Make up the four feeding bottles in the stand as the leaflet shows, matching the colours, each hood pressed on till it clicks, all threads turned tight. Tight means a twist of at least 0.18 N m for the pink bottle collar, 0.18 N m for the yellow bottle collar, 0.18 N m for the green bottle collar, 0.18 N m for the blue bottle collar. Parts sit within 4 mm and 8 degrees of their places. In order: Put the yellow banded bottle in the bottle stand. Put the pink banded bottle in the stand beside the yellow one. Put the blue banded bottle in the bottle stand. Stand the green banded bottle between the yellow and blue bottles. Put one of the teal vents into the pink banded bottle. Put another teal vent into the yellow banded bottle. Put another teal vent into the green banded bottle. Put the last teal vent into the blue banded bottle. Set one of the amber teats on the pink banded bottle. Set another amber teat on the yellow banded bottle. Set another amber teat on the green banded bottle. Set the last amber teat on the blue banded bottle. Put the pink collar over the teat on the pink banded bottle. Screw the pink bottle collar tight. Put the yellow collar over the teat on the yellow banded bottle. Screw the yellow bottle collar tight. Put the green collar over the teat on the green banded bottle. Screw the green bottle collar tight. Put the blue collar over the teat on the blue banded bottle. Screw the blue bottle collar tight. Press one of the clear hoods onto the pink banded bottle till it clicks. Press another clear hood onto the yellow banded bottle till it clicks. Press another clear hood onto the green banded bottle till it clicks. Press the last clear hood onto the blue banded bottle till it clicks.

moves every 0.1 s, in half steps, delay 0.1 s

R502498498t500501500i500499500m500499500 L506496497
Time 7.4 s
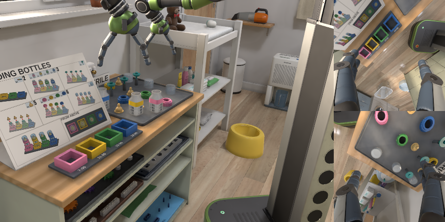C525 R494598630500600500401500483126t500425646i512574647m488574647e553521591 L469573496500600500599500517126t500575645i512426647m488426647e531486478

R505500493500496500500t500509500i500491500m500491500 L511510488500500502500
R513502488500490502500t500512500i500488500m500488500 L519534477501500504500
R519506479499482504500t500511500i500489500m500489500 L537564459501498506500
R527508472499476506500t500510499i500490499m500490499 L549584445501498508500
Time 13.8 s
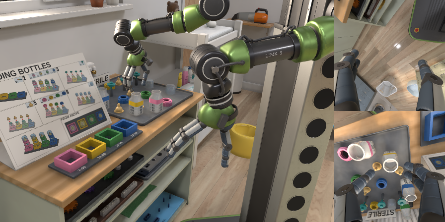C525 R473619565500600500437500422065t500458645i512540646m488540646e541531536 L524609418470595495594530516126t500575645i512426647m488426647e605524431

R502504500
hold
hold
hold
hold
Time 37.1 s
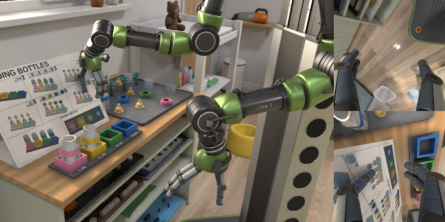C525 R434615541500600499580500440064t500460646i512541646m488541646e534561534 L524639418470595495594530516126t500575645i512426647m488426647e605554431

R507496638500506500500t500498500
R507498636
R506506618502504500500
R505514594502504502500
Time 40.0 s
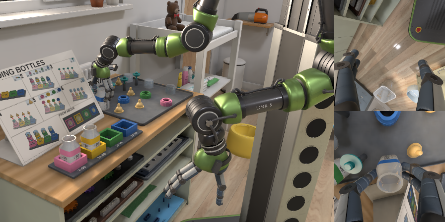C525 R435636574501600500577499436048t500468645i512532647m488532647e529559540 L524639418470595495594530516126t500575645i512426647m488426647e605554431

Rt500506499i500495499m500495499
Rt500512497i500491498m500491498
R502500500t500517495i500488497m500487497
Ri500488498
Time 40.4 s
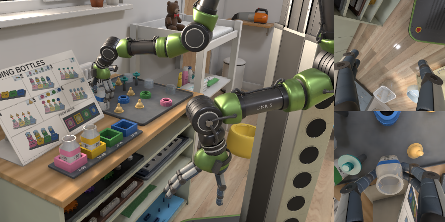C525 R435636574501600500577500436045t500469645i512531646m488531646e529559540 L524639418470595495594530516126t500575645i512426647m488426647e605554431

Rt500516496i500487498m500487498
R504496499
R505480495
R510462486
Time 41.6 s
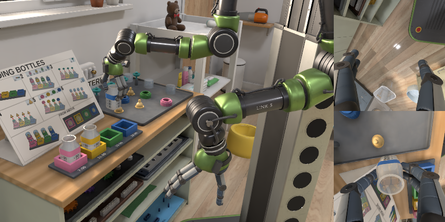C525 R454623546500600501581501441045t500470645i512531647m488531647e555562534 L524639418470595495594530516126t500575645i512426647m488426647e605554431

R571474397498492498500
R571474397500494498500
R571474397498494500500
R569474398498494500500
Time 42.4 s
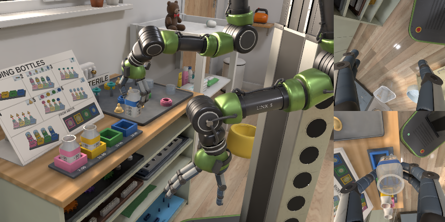C525 R476614514500600500585500448045t500470645i512531647m488531647e568559544 L524639418470595495594530516126t500575645i512426647m488426647e605554431

R517494473
hold
R502500498500500500500
hold
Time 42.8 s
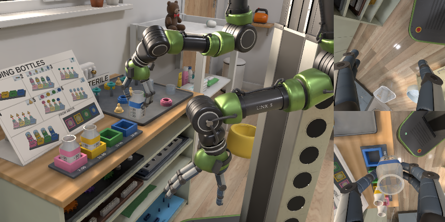C525 R478614510500600500586500449045t500470645i512531647m488531647e567559545 L524639418470595495594530516126t500575645i512426647m488426647e605554431

hold
B501499500
B507493500
B516483500
B524475500
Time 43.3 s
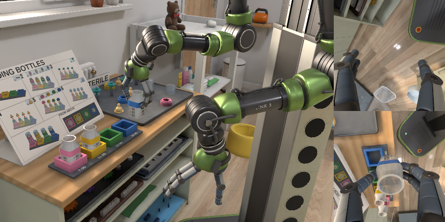C525 R476613512500600501586501449045t500470645i512531647m488531647e564559547 L521639420469595496594531516126t500575645i512426647m488426647e601554434

B526473500
B520480500
hold
hold
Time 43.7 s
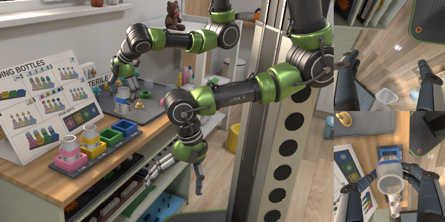C525 R464615521501600499586499449045t500470645i512531647m488531647e555559554 L509639428471595495594530516126t500575645i512426647m488426647e592554440

hold
hold
hold
R491504505
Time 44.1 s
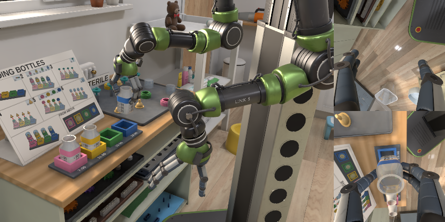C525 R467613519500600500586500449045t500470645i512531647m488531647e555559554 L512639426470595495594531516126t500575645i512426647m488426647e592554440

hold
hold
hold
hold
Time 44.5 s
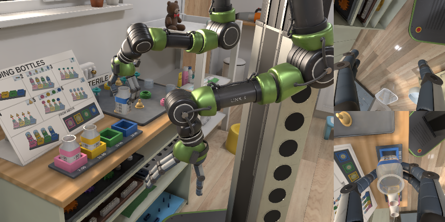C525 R465614519500600500586500449045t500470645i512531647m488531647e555559554 L511639427470595495594530516126t500575645i512426647m488426647e592554440

hold
hold
R499510504
R497520508
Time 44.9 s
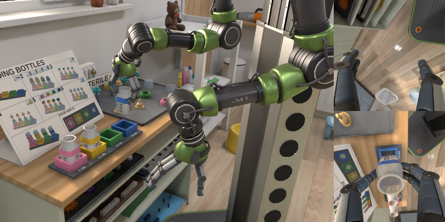C525 R466614519500600500586500449045t500470645i512531647m488531647e555559554 L511639427470595495594530516126t500575645i512426647m488426647e592554440

R499530508
R501534504
R502530502
R500524500
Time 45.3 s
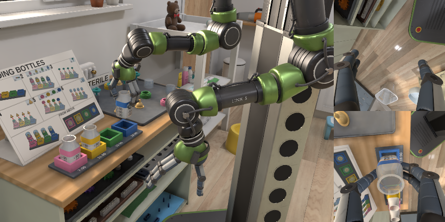C525 R465620520500600500586500449045t500470645i512531647m488531647e555559554 L511639427470595495594530516126t500575645i512426647m488426647e592554440

R500514500
R500508500
hold
hold
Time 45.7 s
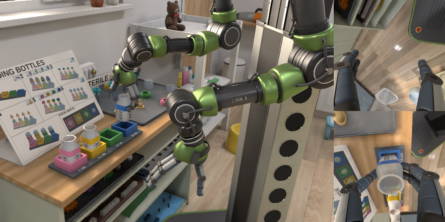C525 R465622520500600500586500449045t500470645i512531647m488531647e555559553 L511639427470595495594530516126t500575645i512426647m488426647e592554440

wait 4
R500500500
hold
Rt500515497i500486497m500486497
hold
hold
R502512500
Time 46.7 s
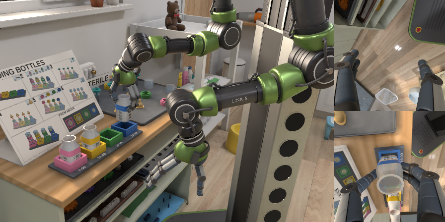C525 R465622520500600500586500449045t500470645i512531647m488531647e555559553 L511639427470595495594530516126t500575645i512426647m488426647e592554440

R504528497
R503544495
R501550496
R500548500
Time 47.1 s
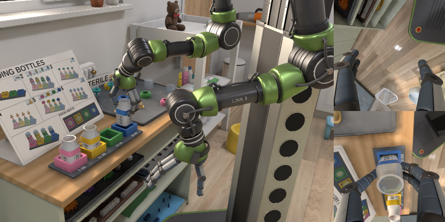C525 R466628520500600500586500449045t500470645i512531647m488531647e554559553 L511639427470595495594530516126t500575645i512426647m488426647e592554440

R500540502
R500528502
R502518500
R502510500
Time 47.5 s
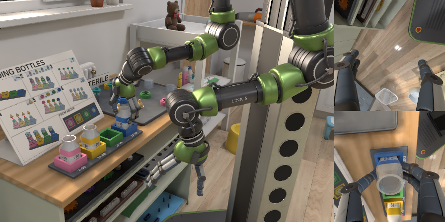C525 R465634520500600500586500448045t500470645i512531647m488531647e553560553 L511639427470595495594530516126t500575645i512426647m488426647e592554440

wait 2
Rt500512497i500490498m500490498
Rt500504499i500497499m500497499
Rt500499500i500501500m500501500
Rt500498500i500502500m500502500
Rt500497500i500503500m500503500
hold
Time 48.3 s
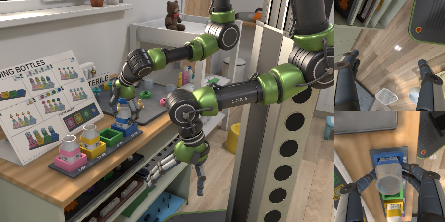C525 R465634520500600500586500449049t500467645i512532646m488533646e553560553 L511639427470595495594530516126t500575645i512426647m488426647e592554440

R500496500t500496500i500504500m500504500
R500476500t500496500
R500452500
R500430500
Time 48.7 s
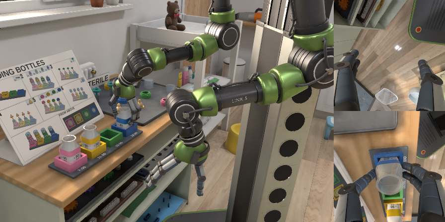C525 R465633520500600500586500449056t500463645i512536646m488536646e554560553 L511639427470595495594530516126t500575645i512426647m488426647e592554440

R500420502500502502500t500496500i500504500m500504500
R499434506499512504500i500504500
R495456511495526509500
R492476515494536513500
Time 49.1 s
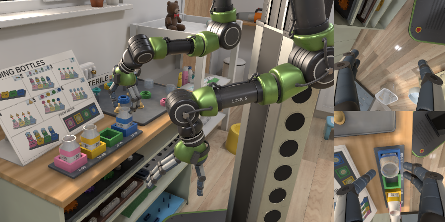C525 R465620520498600499584501445063t500460645i512539646m488539646e556559554 L511639427470595495594530516126t500575645i512426647m488426647e592554440

R487484520494542515500
R485490522494544515500
R485492524494544515500
R485494526492544515500
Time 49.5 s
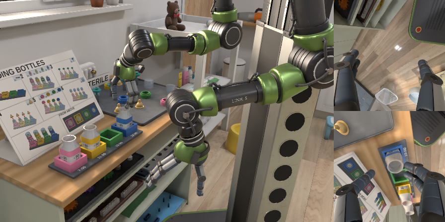C525 R463618524489599497567505426064t500459645i512540646m488540646e556559554 L511639427470595495594530516126t500575645i512426647m488426647e592554440

R485496526492544515500
R483496527490544516500
R483496525490544516500
R483498527490544516500
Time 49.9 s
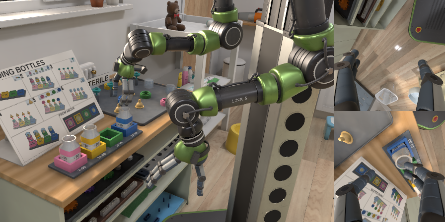C525 R460617528479598496545506411064t500459645i512540646m488540646e556559553 L511639427470595495594530516126t500575645i512426647m488426647e592554440

R483498527490544516500
R485498526488544516500
R483498525488544516500
R485498524486542516500
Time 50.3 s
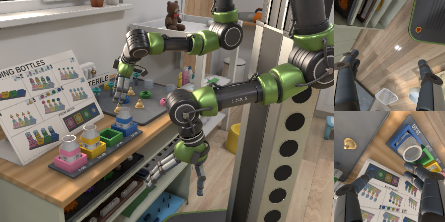C525 R456617533469595496519502402064t500459645i512540646m488540646e556559551 L511639427470595495594530516126t500575645i512426647m488426647e592554440

R483498525486542516500
R483498527486542516500
R483498527486542516500
R483498527486542512500
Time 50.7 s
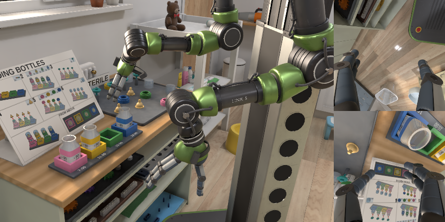C525 R454616536460592497497495400064t500459645i512540646m488540646e556559550 L511639427470595495594530516126t500575645i512426647m488426647e592554440

R483500527483544506500
R481500527482544502500
R481498527482544500500
R479498527482544500500
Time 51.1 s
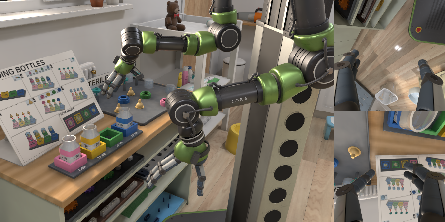C525 R450616542454589499469483406064t500459645i512540646m488540646e552560547 L511639427470595495594530516126t500575645i512426647m488426647e592554440

R479498527482544500500
R479498527482544500500
R481498527482544500500
R481496527482544500500
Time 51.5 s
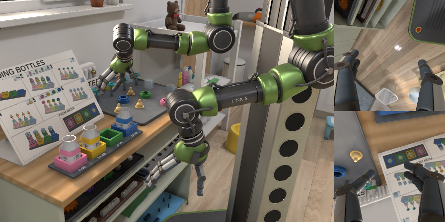C525 R446616546454589502446473420064t500459645i512540646m488540646e547561544 L511639427470595495594530516126t500575645i512426647m488426647e592554440

R482498529482544500500
R482498529482544500500
R481498527482544500500
R481496527482544500500
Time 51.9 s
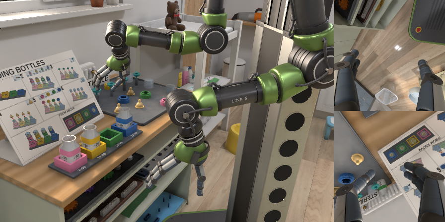C525 R443616551454589504427465441064t500459645i512540646m488540646e541562543 L511639427470595495594530516126t500575645i512426647m488426647e592554440

R481498527482544502500
R482498529482544502500
R481498527482544502500
R479496527482544502500
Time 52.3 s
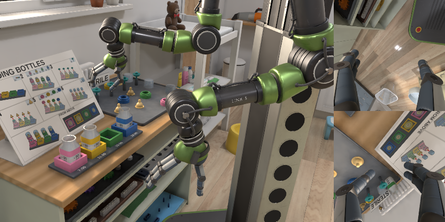C525 R439616556455589506415459466064t500459645i512540646m488540646e535562543 L511639427470595495594530516126t500575645i512426647m488426647e592554440

R481498527482544502500
R480496529480544503500
R482498529480542503500
R481496527480544505500
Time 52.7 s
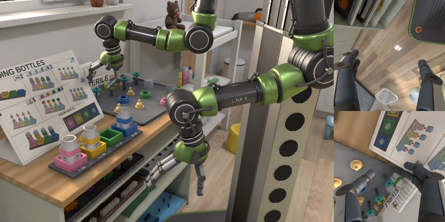C525 R436615561456589508410456495064t500459645i512540646m488540646e529561544 L511639427470595495594530516126t500575645i512426647m488426647e592554440

R481498527482544504500
R481498527482544504500
R481498527482542504500
R481498527480542505500
